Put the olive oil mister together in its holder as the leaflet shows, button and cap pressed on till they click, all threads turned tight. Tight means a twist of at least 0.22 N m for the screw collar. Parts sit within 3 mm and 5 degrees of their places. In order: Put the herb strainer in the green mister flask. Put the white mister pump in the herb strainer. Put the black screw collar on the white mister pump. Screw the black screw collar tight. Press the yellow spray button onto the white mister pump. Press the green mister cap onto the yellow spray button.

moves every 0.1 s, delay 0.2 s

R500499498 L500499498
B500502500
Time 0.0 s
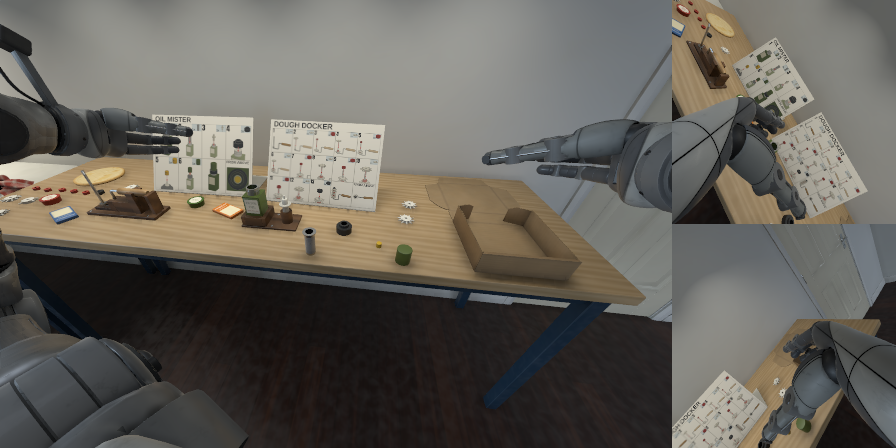C537 R558525327455533583589513544104t509490633i525612635m507613635r489613631e635523246 L422529366575524562567469432104t509510633i525388635m506387635r489387631e366585298

B499507499
L500499499 B499514499
B498521499
R498499500 B498528498
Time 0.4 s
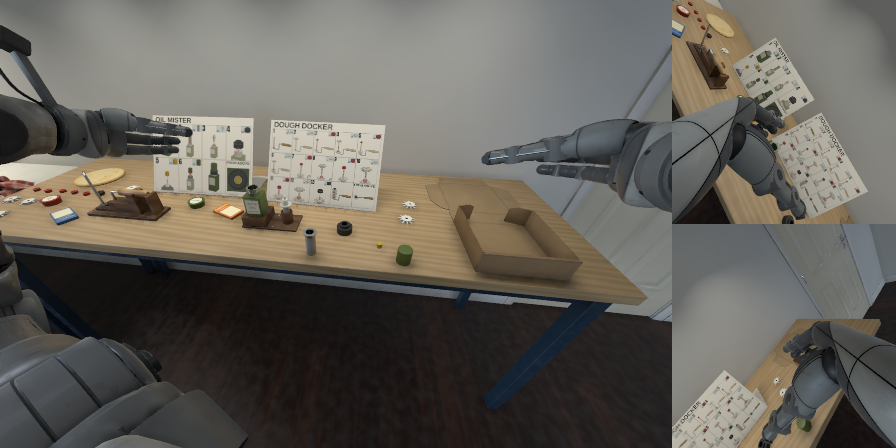C537 R558525327455533583589513544104t509490633i525612635m507613635r489613631e635523246 L421529366574525562567469432104t509510633i525388635m506387635r489387631e365585298

B497535497
B496541497
B495546497
B495552496
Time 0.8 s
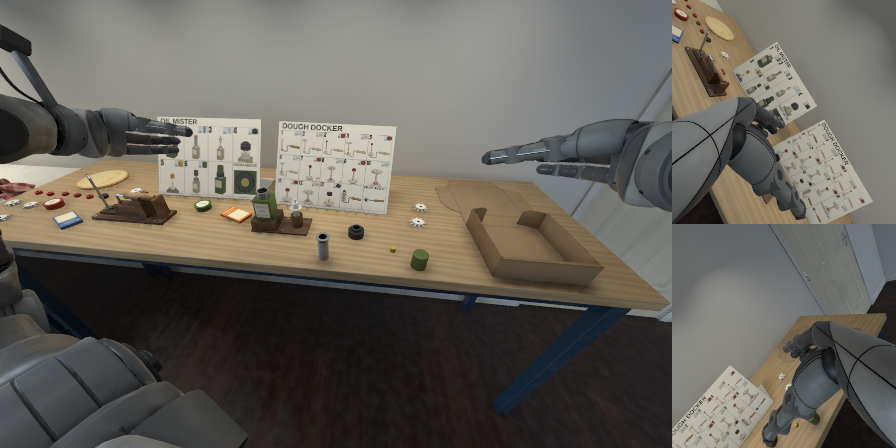C537 R558525327455534583589513544104t509490633i525612635m507613635r489613631e635523246 L421529366574525562567468432104t509510633i525388635m506387635r489387631e365585298

B495557496
B495561495
B495564495
B495567495
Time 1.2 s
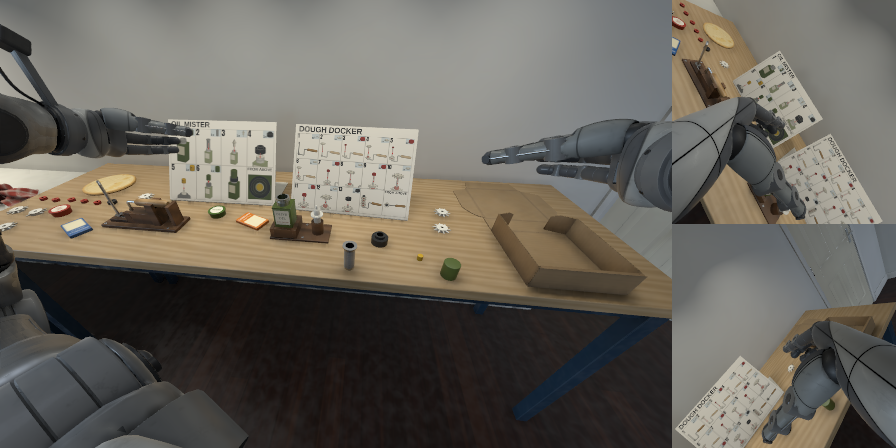C537 R558525327455534583589513544104t509490633i525612635m507613635r489613631e638523245 L422529366574525562567468432104t509510633i525388635m506387635r489387631e368585296

B494569495
B494571495
B494571495
B494571495
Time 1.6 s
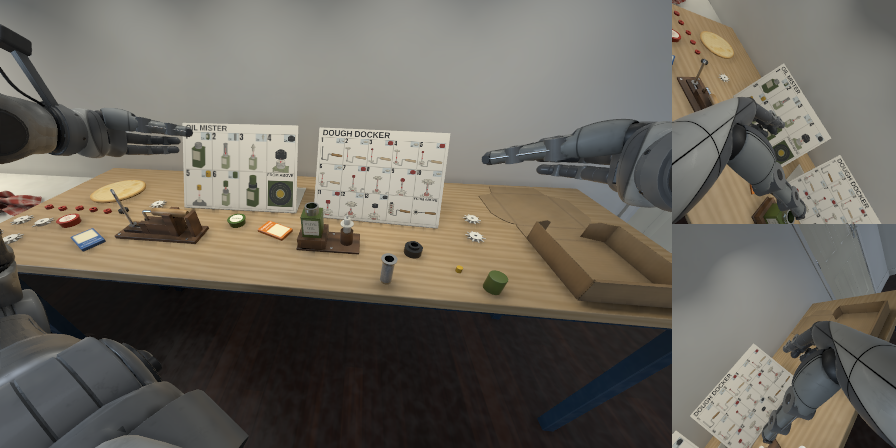C537 R558525327455534583589513544104t509490633i525612635m507613635r489613631e635523246 L422529366575524562567468432104t509510633i525388635m506387635r489387631e366585298

B493570495
B494569495
B494566495
B494563495
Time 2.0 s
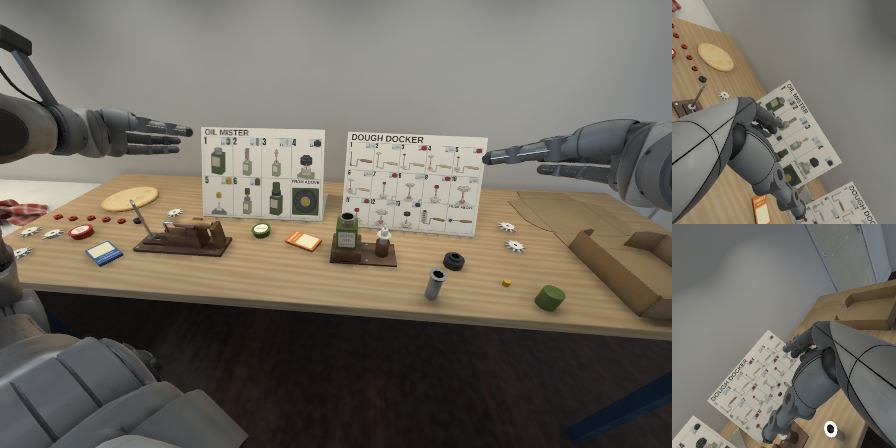C537 R558525327455534583589513544104t509490633i525612635m507613635r489613631e639523244 L422530366575525562567468432104t509510633i525388635m506387635r489387631e369585296

B495560496
B496556496
B496550496
B496544497
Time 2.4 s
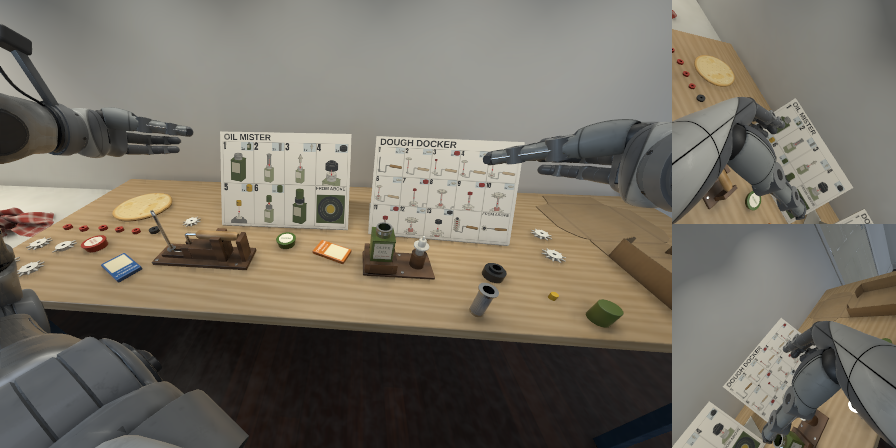C537 R558524327455534583589513544104t509490633i525612635m507613635r489613631e636523246 L422529365575524562567468432104t509510633i525388635m506387635r489387631e366585298

B496539497
B497532498
B498526498
B498518499
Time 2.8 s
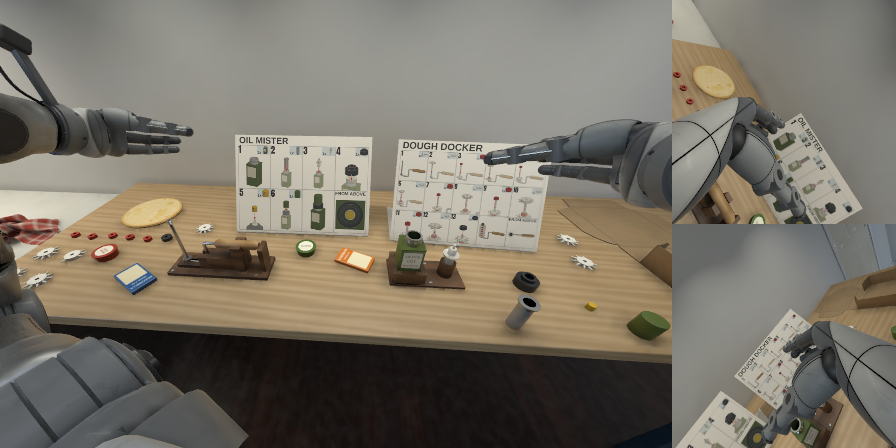C537 R558525327455534583589513544104t509490633i525612635m507613635r489613631e637523245 L422529365575524562566468432104t509510633i525388635m506387635r489387631e367585297

B499511499
hold
hold
hold
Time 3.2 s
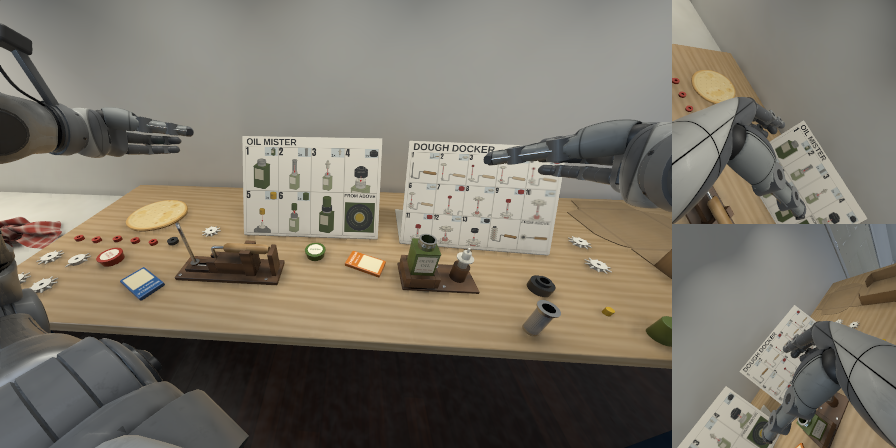C537 R559524327455534583589513544104t509490633i525612635m507613635r489613631e636523245 L422529365575524562566468432104t509510633i525388635m506387635r489387631e366585298

hold
hold
hold
Ri498500500m499491500r500498500
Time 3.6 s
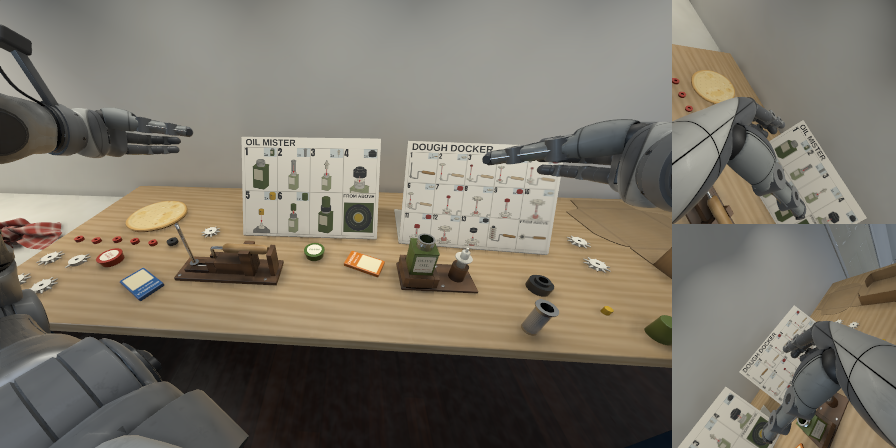C537 R558525327455534583589513544104t509490633i525612635m507613635r489613631e635523246 L422529366575525562567468432104t509510633i525388635m506387635r489387631e365585298

Ri496500500m498468493r499474500
Ri493500500m499444471r499442481
Ri494500499m501450453r500438454
Rm503472456r501464447
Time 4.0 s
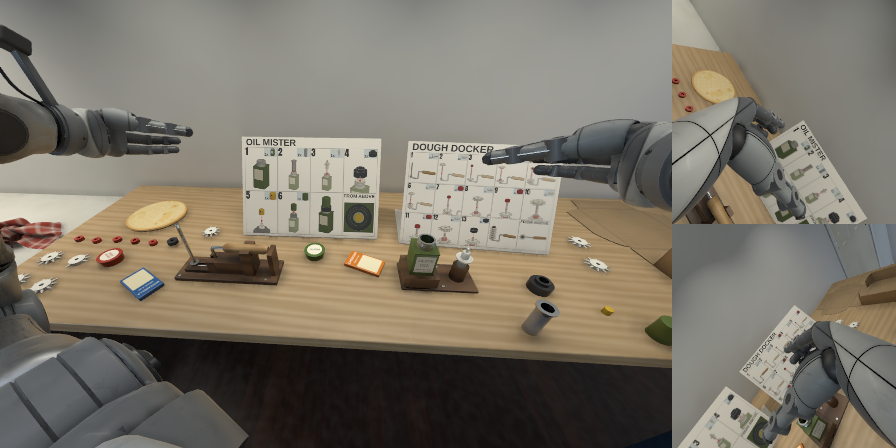C537 R558525327455534583589513544088t509490633i520612635m504575625r487580629e635523246 L422529366575524562567468432104t509510633i525388635m506387635r489387631e366585298

Rr501489466
Rm500498491r501498487
Rr501500493
hold
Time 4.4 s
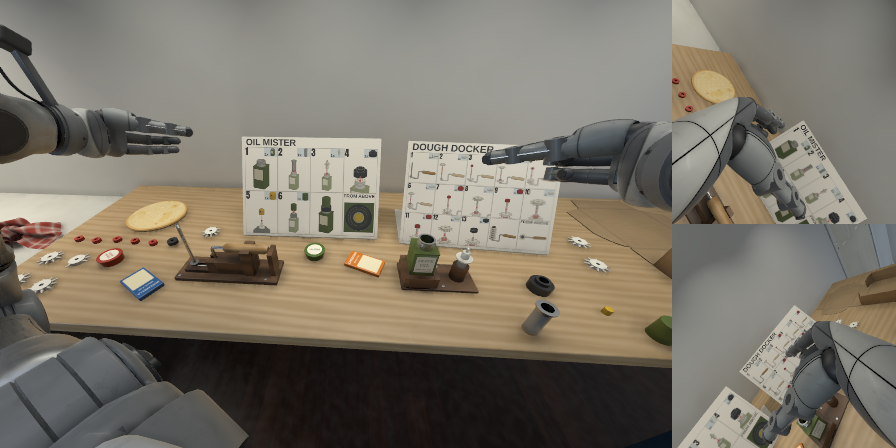C537 R558525327455534583589513544072t509490633i517608636m507548581r489543576e635523246 L422529366575524562567468432104t509510633i525388635m506387635r489387631e366585298

R500501497499500501500
R497506496498498505500e502504498
R494513494495497509500e503504496
R491519490492496514500e504504493
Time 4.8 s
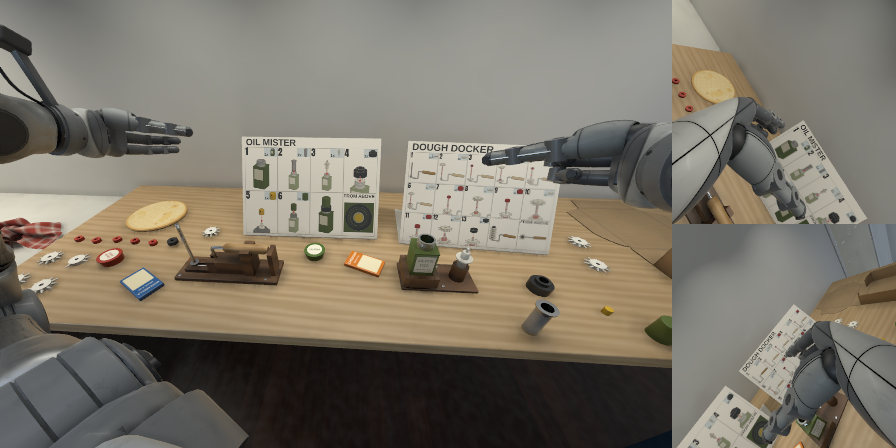C537 R557526326453534582588516544072t509490633i517608636m506547581r489544571e636523246 L422529366575524562567468432104t509510633i525388635m506387635r489387631e366585298

R487524486489495520500e506506490
R483527481486495526500e507510489
R480529476482496531500e508510487
R478528472478498536500e510511484
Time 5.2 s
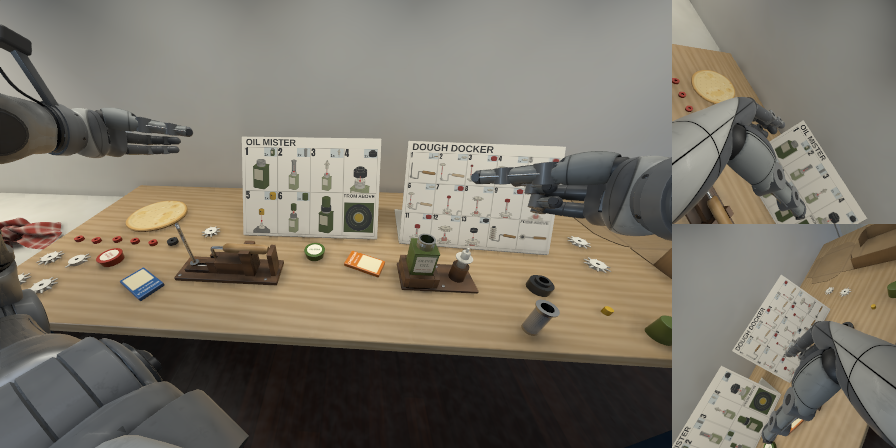C537 R551535321440530574577546544072t509490633i517608636m506547581r489544571e638526242 L422529366575524562567468432104t509510633i525388635m506387635r489387631e366585298

R476524468474500542500e510512481
R475518465471503547500e510514479
R476510464466508552500e510514477
R479501467461512556500e510515475
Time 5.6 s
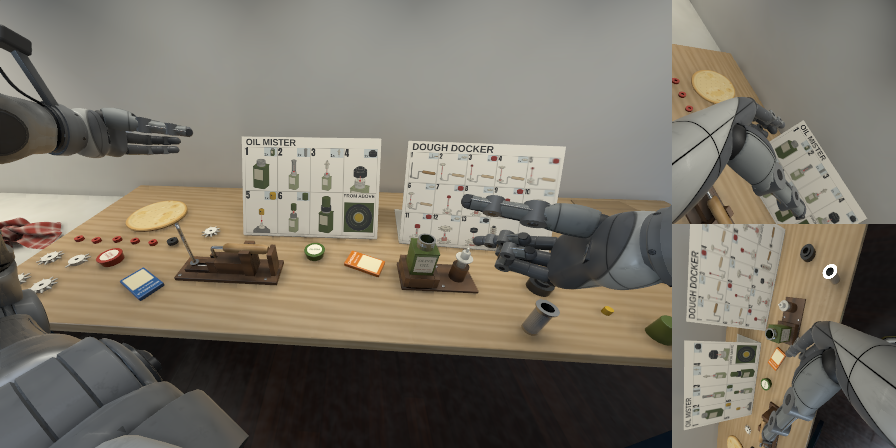C537 R542544310428518567543587524072t509490633i517608636m506547580r489544571e640529237 L422529366575524562567468432104t509510633i525388635m506387635r489387631e366585298

R485491473458516558500e510516473
R492482483454521560500e509516474
R501477493451524562500e508516472
R512477505449527562500e507517472
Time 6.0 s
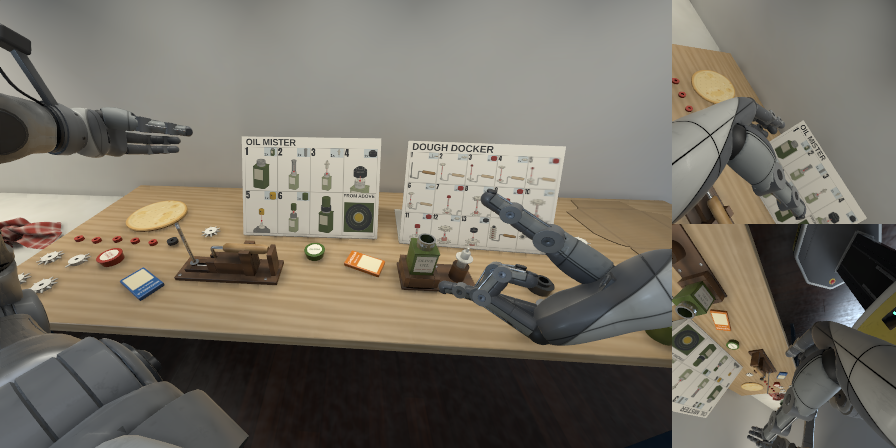C537 R535542299440502580454581463072t509490633i517608636m506547581r489544571e645534224 L422529366575524562566468432104t509510633i525388635m506387635r489387631e366585298

R525480517447530563500e506517471
R538487527446533562500
R550497533447535561500
R559510535450537559500
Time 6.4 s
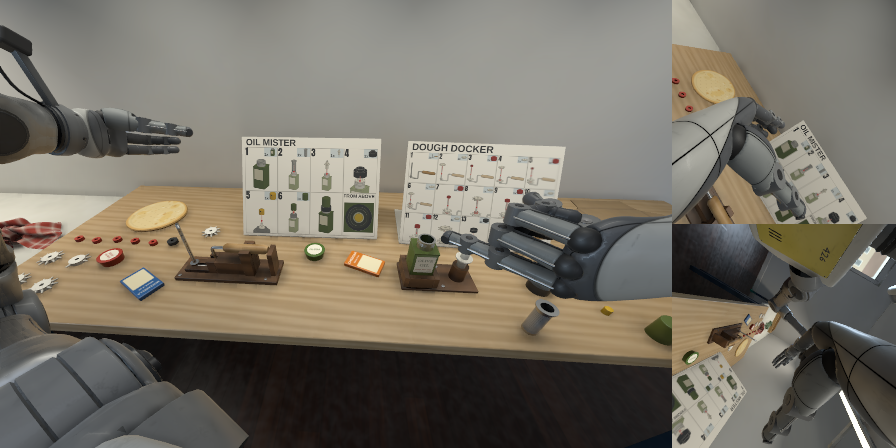C537 R545535305467530589406482471072t509490633i517608636m506547581r489544571e647537212 L422529366575524562566468432104t509510633i525388635m506387635r489387631e366585298

R565524533452538556500
R568537527455539553500
R569547518459539549500e500509475
R567554509462538544500e499509478
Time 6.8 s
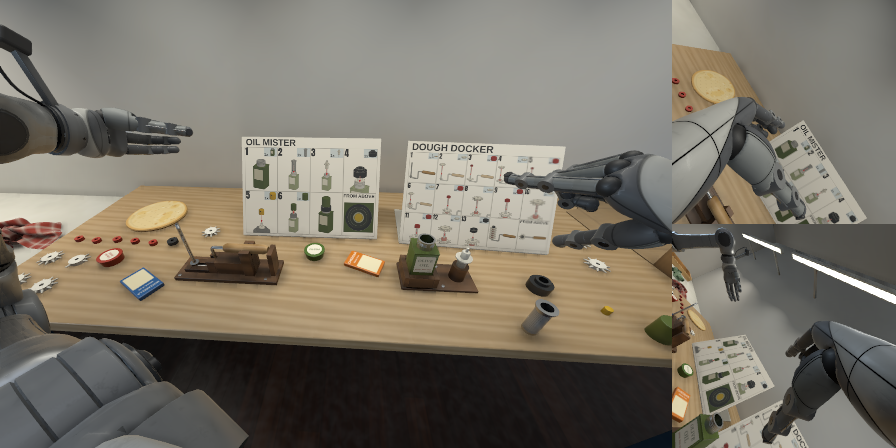C537 R567543317471563572445427541072t509490633i517608636m506547581r489544571e648539204 L422529366575524562567468432104t509510633i525388635m506387635r489387631e365585298

R562558500465537538500e499505480
R554557492469535532500e498502484
R546554485473532527500e498499484
R537548482477528522500
